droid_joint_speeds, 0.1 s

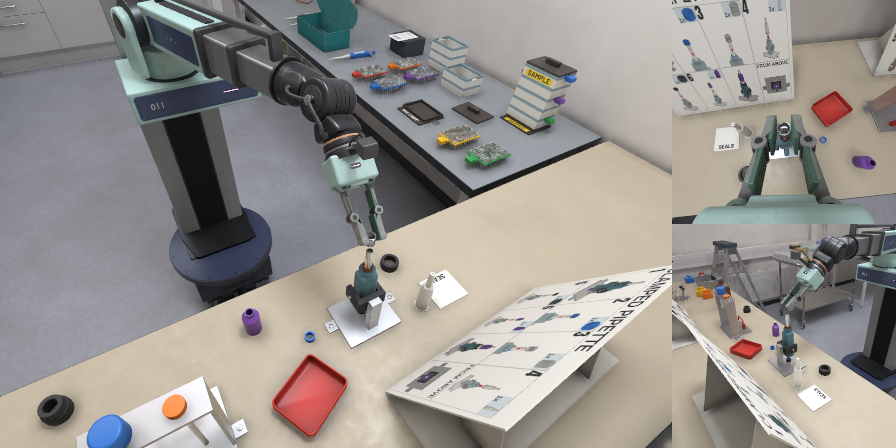R joints -15 93 82 96 -20 -47 -154, 838 150 240, 76 -6 -65, -7 -100 0, 18. Torso joints 649. Base. Camera 1156 -105 681, -59 35 -72, 49 87 3

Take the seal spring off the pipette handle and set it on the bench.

[-0.05, -0.13, -0.059, -0.059, -0.09, 0.10, 0.12, 1.00, 0.000, 0.000, 0.000, 0.00]
